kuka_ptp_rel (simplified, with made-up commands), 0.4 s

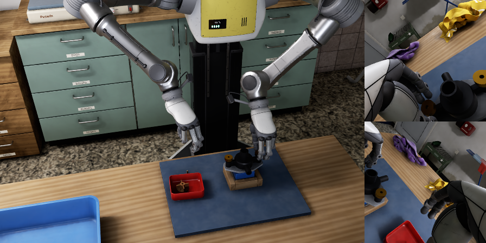R joints 95 70 -112 109 -118 30 -124, 591 -229 199, 0 0 -100, 92 39 0, 59, tips 12 13 134, 26 88 135, 7 89 135, -11 43 71. L joints 99 27 -124 113 41 -63 138, 600 3 128, 0 0 -100, -99 -14 0, 30, tips 15 -27 134, 25 -74 135, 7 -74 136, -11 -43 71. Torso joints 741. Base. Camera 1642 -366 1061, -80 9 -59, 13 99 -3

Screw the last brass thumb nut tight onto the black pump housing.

R: GRIP(59.4)
L: PTP_REL {A1 0.01, A2 0.16, A3 -0.05, A4 0.05, A5 -0.15, A6 0.21, A7 -0.36}
L: GRIP(18.6)
L: SET_thumb({thumb_x 0.8, thumb_y -5.7, thumb_z -0.4})
L: SET_index({index_x 0.0, index_y 7.6, index_z -0.1})
L: SET_middle({middle_x -0.7, middle_y 8.2, middle_z 0.4})
